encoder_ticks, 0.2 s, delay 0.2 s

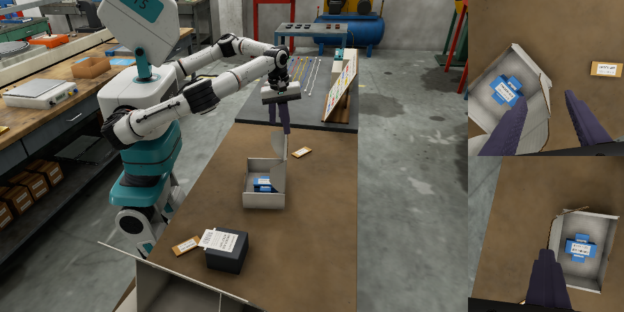R joints 116 9 -103 63 -71 88 -38, 571 -45 1113, 17 0 -98, -98 0 -17, 0. L joints 111 25 -102 75 -70 92 15, 534 142 1068, -1 -1 -100, 54 84 -1, 58. Torso joints 381. Base. Camera 544 -1125 1700, -13 83 -54, 99 12 -5
3367,2149,878,2767,1236,3053,1620,0,3316,2333,883,2896,1253,3096,2222,58,381,0,0,2048

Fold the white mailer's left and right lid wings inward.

3379,2193,880,2889,1232,3033,1694,0,3304,2359,911,2902,1237,3089,2028,58,381,0,0,2048
